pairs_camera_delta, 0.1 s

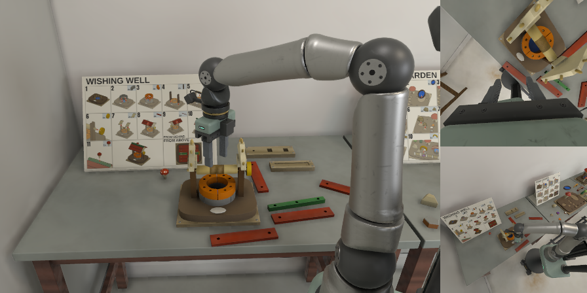R -10 27 911, 1 88 47, 58 -39 71, 54. Camera 1611, -1 -88 -48

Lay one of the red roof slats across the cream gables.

position x=+14 y=+24 z=-2 rotation rx=-0.1 ry=-7.7 rz=-4.2
